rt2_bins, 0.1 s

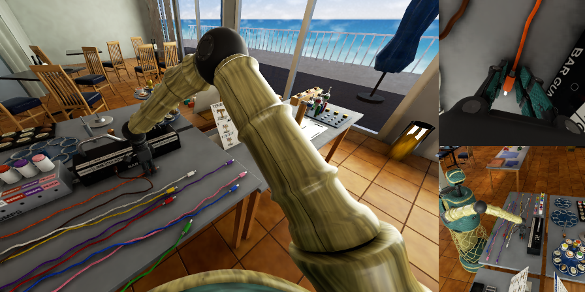R 750 198 840, 1 0 -100, 91 41 1, 28. Base. Camera 134 -19 1427, 76 -18 -62, -22 -97 0

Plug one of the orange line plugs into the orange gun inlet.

0 128 128 128 128 128 128 192 128 128 128
